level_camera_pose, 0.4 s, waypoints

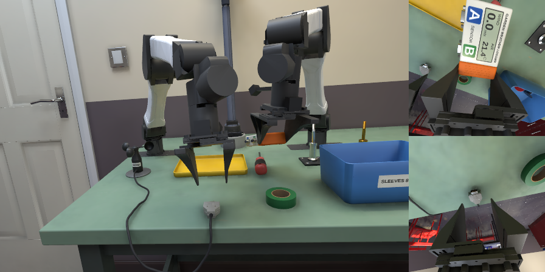R 1 202 478, 3 95 -30, 100 -5 -7, 57. L 158 155 591, -7 100 3, 98 6 18, 66. Camera 264, -2 22 97, 100 7 0
R500551369503595470600495493057 L540539398493600503598506518066

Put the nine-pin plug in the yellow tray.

R501552369502595470600497497057 L540539398493600504598506518061
